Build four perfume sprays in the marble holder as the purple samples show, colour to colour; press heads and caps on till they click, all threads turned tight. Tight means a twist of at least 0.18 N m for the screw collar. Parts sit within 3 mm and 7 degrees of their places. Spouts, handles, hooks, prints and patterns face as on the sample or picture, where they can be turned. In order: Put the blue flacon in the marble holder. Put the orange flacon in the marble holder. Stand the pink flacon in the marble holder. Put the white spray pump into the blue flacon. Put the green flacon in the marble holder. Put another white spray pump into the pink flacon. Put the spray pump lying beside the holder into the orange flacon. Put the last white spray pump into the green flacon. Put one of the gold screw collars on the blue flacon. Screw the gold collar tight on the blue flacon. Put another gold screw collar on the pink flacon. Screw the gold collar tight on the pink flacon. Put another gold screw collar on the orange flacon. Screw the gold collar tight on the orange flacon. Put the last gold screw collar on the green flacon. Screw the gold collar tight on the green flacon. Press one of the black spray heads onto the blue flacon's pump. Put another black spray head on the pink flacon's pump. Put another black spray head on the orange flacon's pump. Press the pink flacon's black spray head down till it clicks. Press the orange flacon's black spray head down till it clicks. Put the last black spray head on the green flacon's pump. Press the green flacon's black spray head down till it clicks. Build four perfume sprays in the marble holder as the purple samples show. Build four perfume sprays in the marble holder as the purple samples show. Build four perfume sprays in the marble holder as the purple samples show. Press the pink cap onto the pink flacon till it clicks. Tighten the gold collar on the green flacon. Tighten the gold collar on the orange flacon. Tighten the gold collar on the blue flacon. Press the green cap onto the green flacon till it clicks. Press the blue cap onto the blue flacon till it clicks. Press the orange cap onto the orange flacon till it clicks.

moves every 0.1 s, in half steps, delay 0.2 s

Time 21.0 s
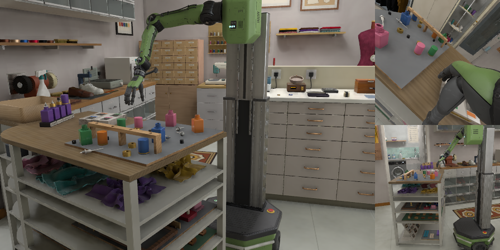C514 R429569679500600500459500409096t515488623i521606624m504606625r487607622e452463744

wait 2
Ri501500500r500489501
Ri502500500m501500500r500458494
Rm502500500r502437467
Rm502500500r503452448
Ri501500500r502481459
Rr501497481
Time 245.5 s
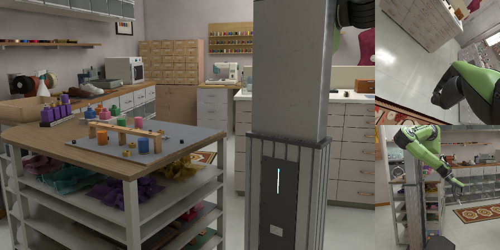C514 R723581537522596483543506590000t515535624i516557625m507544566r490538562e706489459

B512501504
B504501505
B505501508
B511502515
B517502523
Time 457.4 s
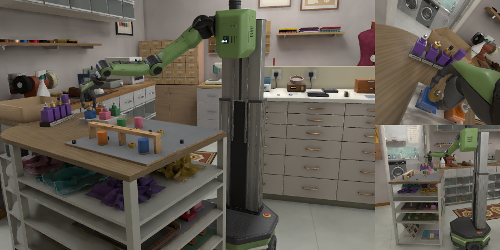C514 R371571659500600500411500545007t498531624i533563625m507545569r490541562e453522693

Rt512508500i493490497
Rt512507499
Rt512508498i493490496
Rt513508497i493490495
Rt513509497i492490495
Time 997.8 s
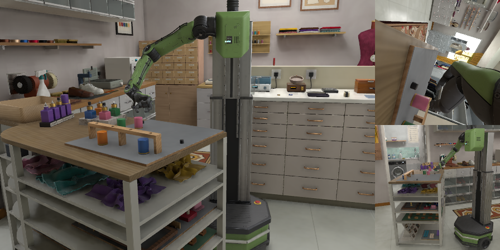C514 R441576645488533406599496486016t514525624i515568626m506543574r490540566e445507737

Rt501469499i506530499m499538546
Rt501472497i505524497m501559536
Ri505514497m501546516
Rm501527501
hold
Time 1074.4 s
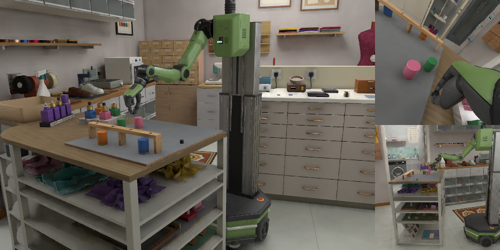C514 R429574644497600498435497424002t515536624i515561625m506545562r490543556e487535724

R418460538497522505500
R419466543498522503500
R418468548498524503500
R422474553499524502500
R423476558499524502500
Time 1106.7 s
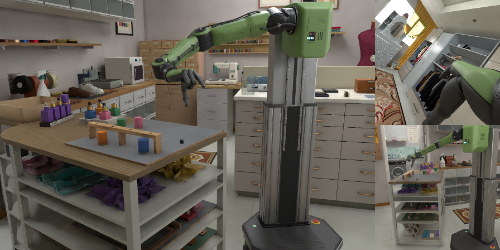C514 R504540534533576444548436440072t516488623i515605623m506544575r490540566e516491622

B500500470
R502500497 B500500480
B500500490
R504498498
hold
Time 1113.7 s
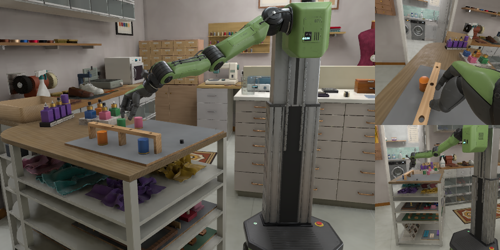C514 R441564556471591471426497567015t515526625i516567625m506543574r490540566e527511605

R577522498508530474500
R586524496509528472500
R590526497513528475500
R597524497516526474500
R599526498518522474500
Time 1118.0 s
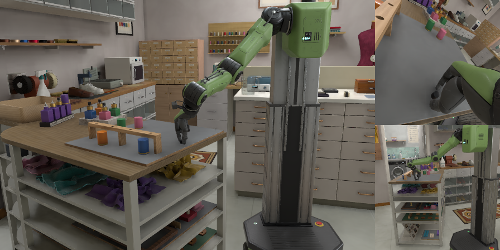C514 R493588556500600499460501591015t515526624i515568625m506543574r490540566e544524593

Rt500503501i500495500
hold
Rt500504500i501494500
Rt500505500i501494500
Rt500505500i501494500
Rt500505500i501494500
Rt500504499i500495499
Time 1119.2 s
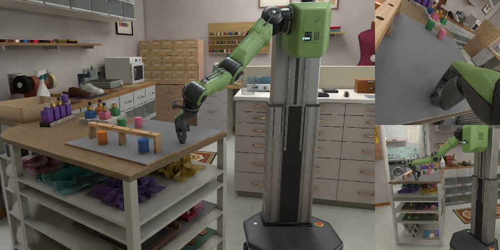C514 R493588556500600499460501591003t515533624i516558625m506543572r490540564e544524593

Rt502519493m500500497r500500497
Ri504480492m500500497r500501497
hold
R500494500m500500497r500501498
R500484500502500501500
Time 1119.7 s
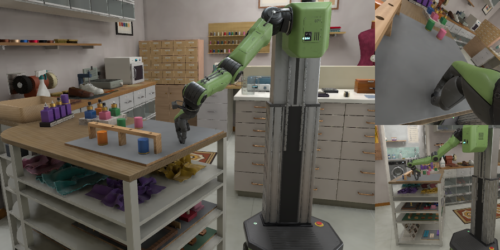C514 R493588556500600499460501591003t515534624i517558625m506544568r490541559e544524593

R500474500t506515495i498483493m500500497r500501498
R502468501502500501500t508509498i496489496m500501498
R502472501502500501500t509507499i498491497m500501498r500501499
R502484501i501492497m500501499
Rt501509497
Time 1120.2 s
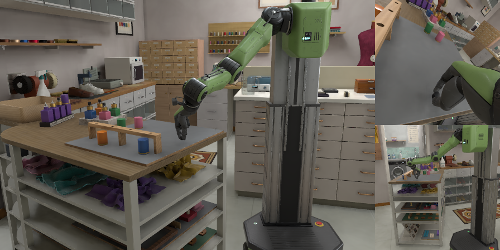C514 R493583556500600500460500591003t513533624i516558626m506544564r490542556e543524594

Rt499509497
R500500500
B500500503
B500500514
B500500529
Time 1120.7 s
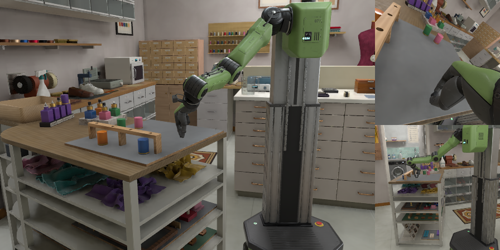C514 R493581556499600501460499591004t518533624i516559625m506545563r490543556e543524594

R504500498t498508498i501491497 B500500546
R505500496 B500500558
B500500568
R503498500 B500500574
B500500577
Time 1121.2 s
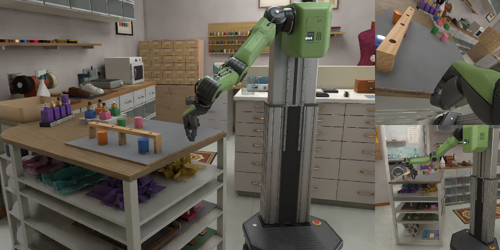C514 R505582540499600501449499586004t516533624i516558625m506545563r490543556e550524584

B500500577
B500500572
B500500564
B500500553
B500500540
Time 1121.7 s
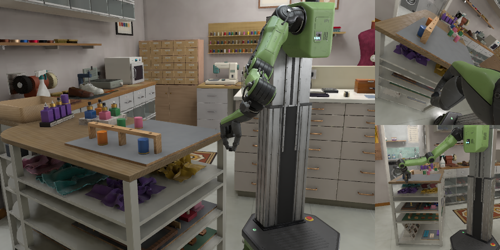C514 R539581508499600501429499570004t515533624i516558625m506545563r490543556e571524563

R497500500 B500500525
B499500509
R496500499 B494500501
B484500499
R498498503 B473500499
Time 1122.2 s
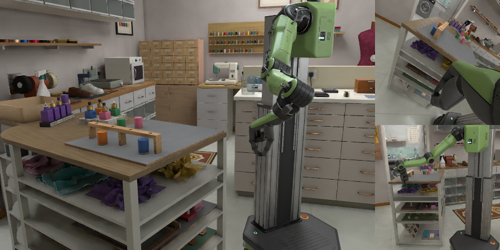C514 R558582497499600501420499560004t515533624i516558625m506545563r490543556e582524555

B463500499
B454500500
B446500501
B439500501
B434500501
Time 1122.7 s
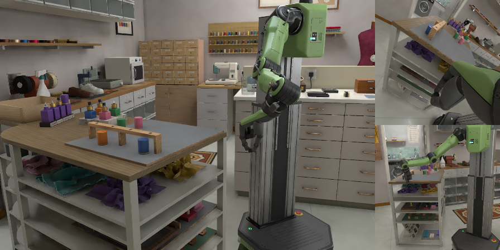C514 R551582510499600501420499561004t515533624i516558625m506545563r490543556e576524568

B430500500
B427500500
B426500500
B428500501
B430500501
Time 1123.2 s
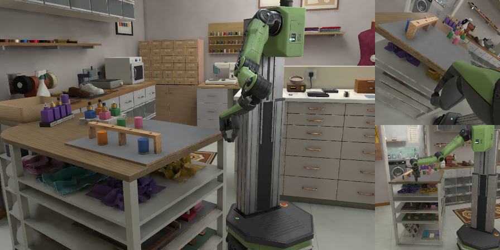C514 R536582540499600501420499560004t515533624i516558625m506545563r490543556e561524598

B434500501
B439500501
B446500500
B454500500
B463500500
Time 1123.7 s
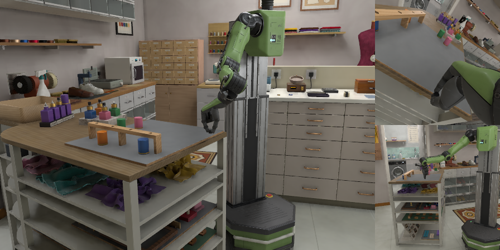C514 R521581572499600500420499560004t515533624i516558625m506545563r490543556e545524629

B473500500
B483500500
hold
B499500495
B501500486
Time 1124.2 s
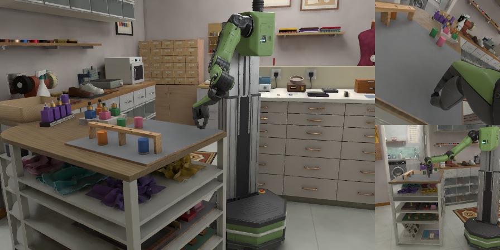C514 R513581588499600500420499560004t515533624i516558625m506545563r490543556e537524645

B500500475
B500500466
R495498504 B500500457
B500500449
B500500441
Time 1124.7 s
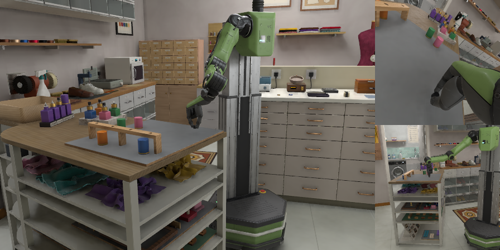C514 R504582592499600501424499565004t515533624i516558625m506545563r490543556e532524649

R500500500 B500500434
R499500502 B500500427
R498500503500500500500 B500500423
B500500419
B500500416
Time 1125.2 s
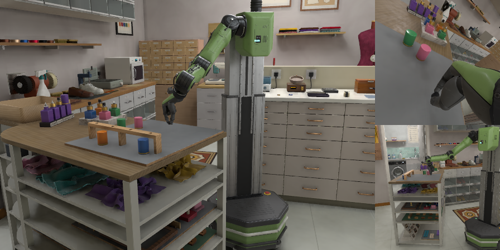C514 R474582615499600501439499579004t515533624i516558625m506545563r490543556e513524664

B500500413
B500500412
B500500413
B500500414
B500500417
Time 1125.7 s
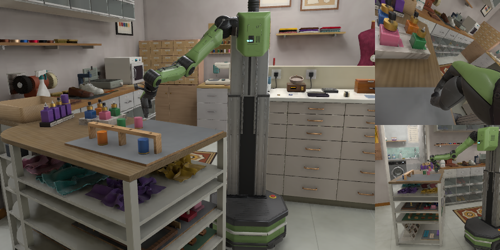C514 R442582656499600501465499594004t515533624i516558625m506545563r490543556e494524691

B500500420
B500500425
B500500431
B500500437
B500500445
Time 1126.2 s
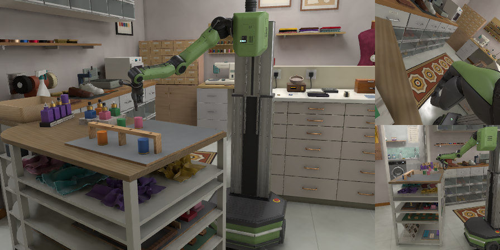C514 R423582704500600501494499600004t515533624i516558625m506545563r490543556e483524722

R501500498 B500500453
R502500497 B500500462
B500500471
B500500480
R501498498 B500500490
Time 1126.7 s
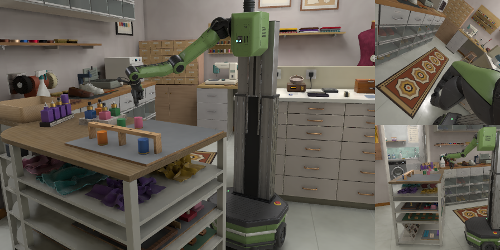C514 R419582736500600501513499599004t515533624i516558625m506545563r490543556e482523743

hold
hold
R501500498
hold
hold
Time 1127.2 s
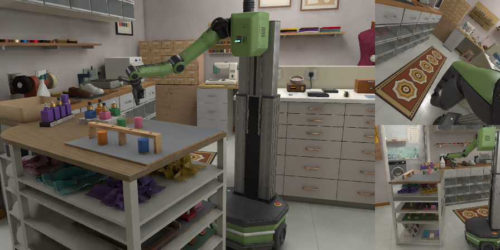C514 R419581742500600501516499599004t515533624i516558625m506545563r490543556e482524747

R496498492497494500500
R490494483494488498500
R483490471490480498500
R479488463488474496500
R475486456487468498500
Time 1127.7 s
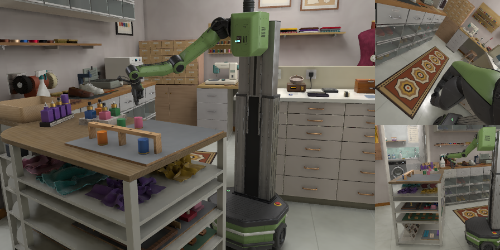C514 R418581740501600499511501599004t515533624i516558625m506545563r490543556e482523747

R473484452486464500500
R474484450487464498500
R474484450488462499500
R477482450488462499500t499509497
R479484449490462500500
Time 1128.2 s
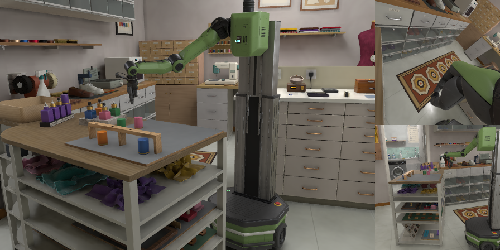C514 R412577728505599488482513598004t515533624i516558625m506545563r490543556e481522743

R481482447490462500500
R481482447492462501500
R481482450493462503500
R484484450493462503500
R486484451496462502500t502509498
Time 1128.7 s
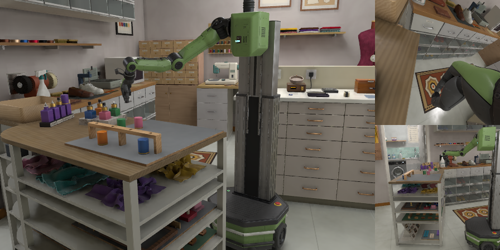C514 R407573715510598483451520585004t514533624i516558625m506545563r490543556e480520739

R488484450496462502500
R488482450497462505500
R488482450498462506500
R489482453498460506500
R490482454501460506500
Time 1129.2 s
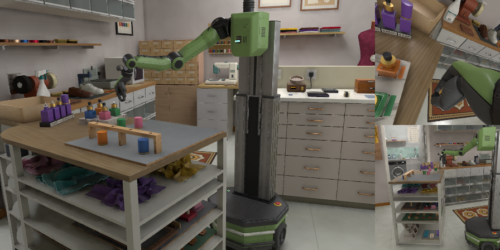C514 R404569703514598483425521562004t514533624i516558625m506545563r490543556e480518735

R492484453501462506500
R492484453501462508500
R493484454501462508500
R493482454503462509500
R494482457503462509500
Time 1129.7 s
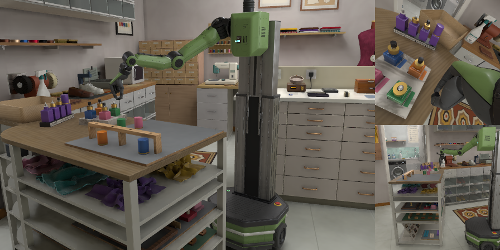C514 R401564691513599489407516533004t515533624i516558625m506545563r490543556e480517730

R495484458505464511500
R494486459505466511500
R496488461505468511500
R497494466505470511500
R498498472505474511500
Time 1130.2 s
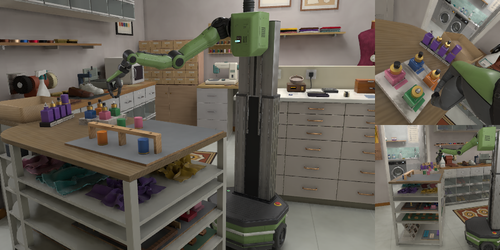C514 R399560681507600496400507502004t515533624i516558625m506545563r490543556e481516726

R497500476503478509500
R498502479503482507500
R498504482504486505500
R499502487502488504500
R500500493
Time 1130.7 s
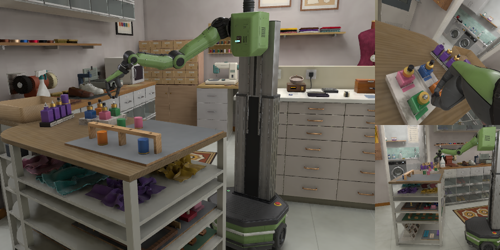C514 R399560675500600500402500482004t515533624i516558625m506545563r490543556e482516724

hold
R500500500
hold
R501500498
R505504493493508500500
R509508491486514500500
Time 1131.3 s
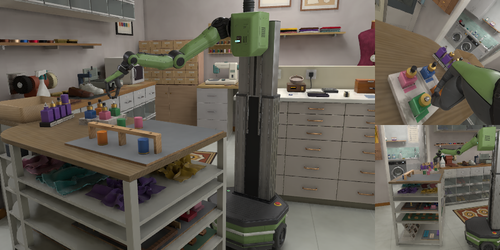C514 R398560673498600501403499478004t515533624i516558625m506545563r490543556e482515723

R507510493488512499500t502509497
R504510498
hold
R500504500
hold
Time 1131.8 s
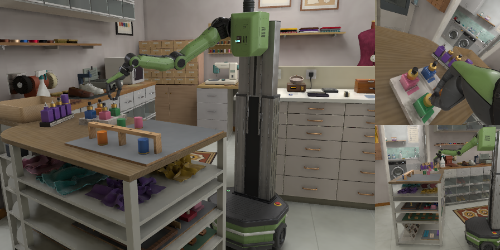C514 R399562672499600495401498485004t515533624i516558625m506545563r490543556e483517723

R501500498
hold
hold
R500500500
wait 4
R499500502
R499502502
R500504500
R501504498
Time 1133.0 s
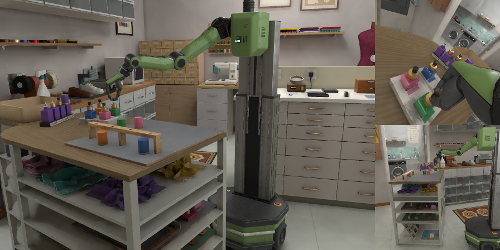C514 R399563672499600495401498485004t515533624i516558625m506545563r490543556e483517723

R501506498
hold
hold
Rt502510497i502489496
Rt501512497i502487496
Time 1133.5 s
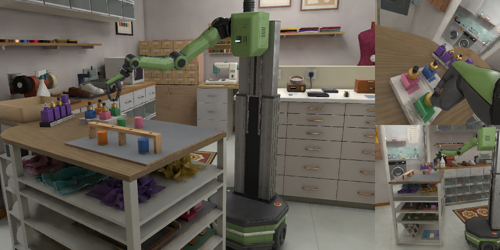C514 R399564672498600494401498485004t515533624i516559625m506545563r490543556e483517723

Rt502514496i503485495
Rt502516495i503483494
Rt502519494i503480492
R500502500
R502500501
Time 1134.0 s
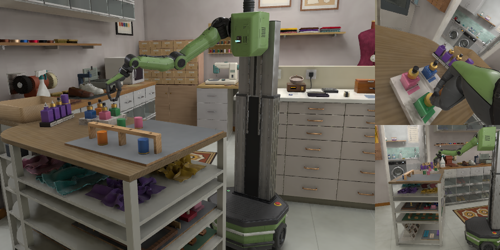C514 R399564672498600494401498485003t516533624i516558626m506545563r490543556e483517723

Rt502519493
Rt502516494i503483493
R500500500t502514495i503485494
Rt501512496i502487495
Rt501508498i502491497
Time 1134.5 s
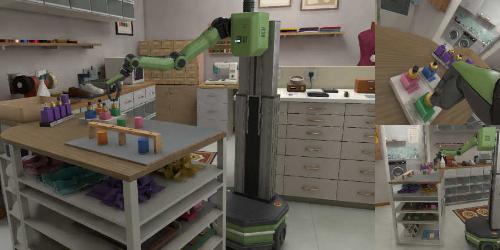C514 R399563672499600494401498485003t516534624i516558625m506545563r490543556e483518723

Ri501491497
hold
hold
R501502498
hold
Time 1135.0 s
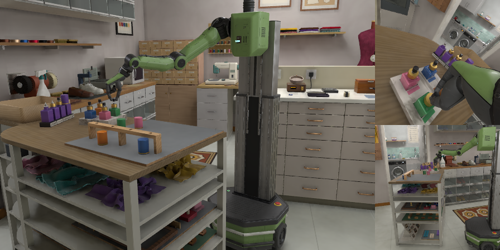C514 R399563672499600494401498485004t516533624i516558625m506545563r490543556e483517723

R500502500
R500502500
hold
Rt501511497i502489496
Rt500507498i501493498
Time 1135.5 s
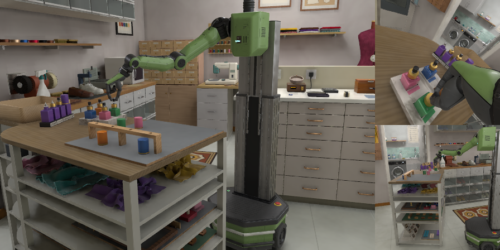C514 R399563672499600494401498485004t516533624i516558625m506545563r490543556e483517723

Rm500500501
Rr500500501
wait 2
Rt501503499i501496499
Rt500499500i500499500r500500499
Rt500499500i500501500
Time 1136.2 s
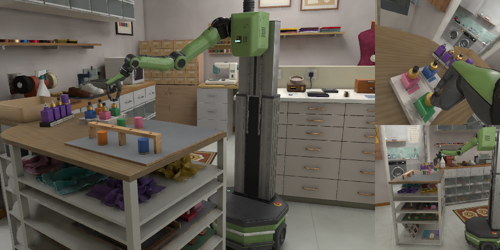C514 R400564672499600494401498485004t515533624i516559626m506545563r490543557e483517723

Rt500498500i500503500
Rt500496500i499504500
Rt500495500i499506500m500500502r500499503
Rt500498500m500498504r500499505
Rm500497505r500499505
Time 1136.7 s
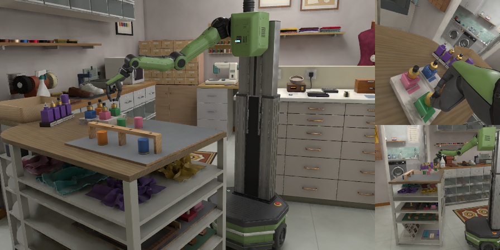C514 R399564672499600495401498485010t515529624i515563626m506545564r490543556e483517723

Rm500498505r500499505
Rm500499504r500499505
Rr500499504
Rm500500502
hold
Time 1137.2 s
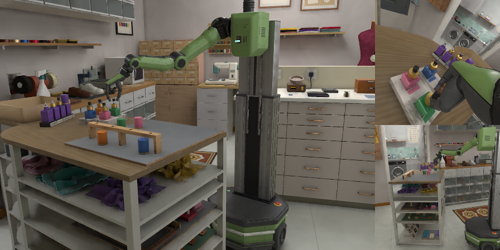C514 R399564672499600494401498485012t515528624i515567626m507542571r490541565e483517723

Rm500501502
hold
R500490500
R500474500m500501501
R500458500500502500500
R500448500
R500456500
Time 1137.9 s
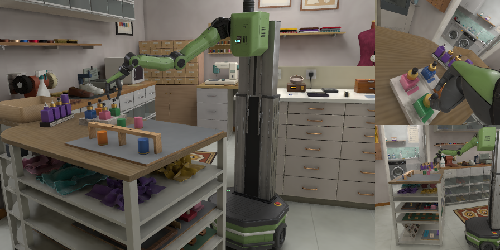C514 R399561672498600495401498485013t515528624i515567626m507543574r490540566e483517723

R502478501500500500500
R502496501
R500502500500500500500
R500500500
Rt504502500i500502500m499500501
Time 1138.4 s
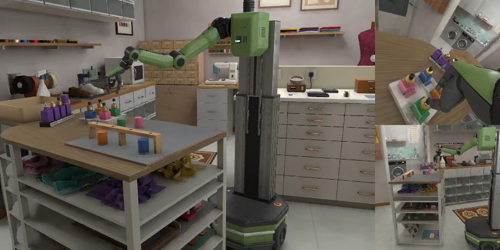C514 R400554672498600495401498486013t515528624i515567626m507543574r490540566e482516723

Rt528515497i500518500m499500514r500499507
Rt546533485i500550491m497529546r498508533
Rt544549469i505563479m497581543r495549553
Rt518555458i509549476m497600512r492593530
Rt493545464i509526481m501572484r494588498
Rt488525479i507511490m502530483r499549481
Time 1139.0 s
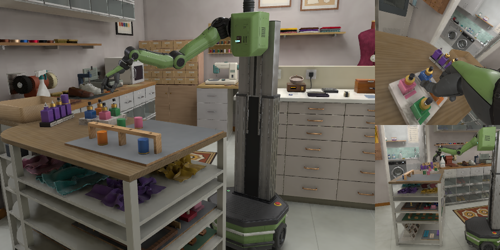C514 R400554672498600495401497486022t563559610i516616618m503576623r488552605e482516723

Rt492510492i504505494m502510491
Rt495503499m500506494r500508492
B503500500
B514500501
Rm500501499 B529500503
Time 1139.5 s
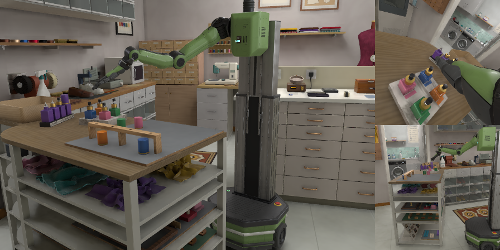C514 R400554672498600495401497486029t558603574i527643597m504651604r483641602e482516723

B543500505
B554500506
B561500507
B564500507
B562501507
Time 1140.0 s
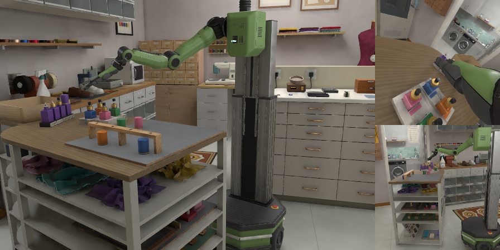C514 R391554657498600495401497485030t555604574i527643597m504653602r482644598e474516710

B556500506
B546500504
B533500503
B518500503
B505500507
